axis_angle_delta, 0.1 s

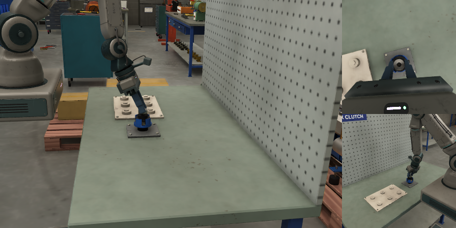R 453 -4 90, 41 -7 -91, -19 -98 -1, 30. Base. Camera 316 -1242 498, 18 93 -33, 98 -18 2

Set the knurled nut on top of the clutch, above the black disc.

position: 0.0 0.0 0.0; gripper: 4.4
base: 0.0 0.0 0.0
